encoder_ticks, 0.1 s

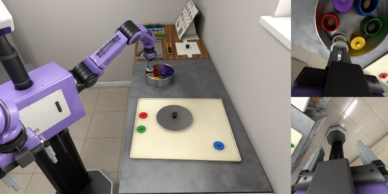R joints 148 39 64 106 97 115 -160, 401 -137 369, 0 0 -100, 0 -100 0, 94. L joints 152 52 -96 80 58 -68 -35, 14 758 107, 0 0 -100, 91 -41 0, 14. Torso joints 782. Base. Camera 840 -132 857, -54 54 -64, 74 67 -6
3735,2494,2781,3256,3151,3353,229,94,3781,2637,951,2964,2712,1280,1654,14,782,0,0,2048

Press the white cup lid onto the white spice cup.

3735,2493,2781,3256,3151,3354,229,94,3779,2638,952,2961,2712,1281,1659,0,782,0,0,2048
